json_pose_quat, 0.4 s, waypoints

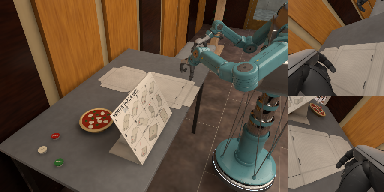R 508 -114 215, 7 5 -100, 82 56 8, 45, tips 16 4 124, 16 86 121, 6 43 75. L 489 235 231, 6 -6 -100, -82 56 -8, 44, tips 16 -5 123, 15 -85 120, 6 -44 75. Base. Camera 206 1326 885, 37 -72 -59, -89 -45 -2
{"right": {"position": [0.508, -0.114, 0.215], "rotation": [0.017, 0.465, 0.884, 0.039], "gripper": 0.045, "thumb": [0.016, 0.004, 0.124], "index": [0.016, 0.086, 0.121], "middle": [0.006, 0.043, 0.075]}, "left": {"position": [0.489, 0.235, 0.231], "rotation": [0.011, -0.467, 0.883, -0.039], "gripper": 0.044, "thumb": [0.016, -0.005, 0.123], "index": [0.015, -0.085, 0.120], "middle": [0.006, -0.044, 0.075]}, "base": [0.000, 0.000, 0.000]}

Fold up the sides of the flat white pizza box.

{"right": {"position": [0.535, -0.074, 0.220], "rotation": [0.022, 0.350, 0.935, 0.056], "gripper": 0.032, "thumb": [0.016, 0.013, 0.109], "index": [0.016, 0.078, 0.107]}, "left": {"position": [0.535, 0.282, 0.220], "rotation": [0.020, -0.347, 0.936, -0.056], "gripper": 0.033, "thumb": [0.015, -0.014, 0.108], "index": [0.016, -0.079, 0.107], "middle": [0.006, -0.043, 0.074]}}
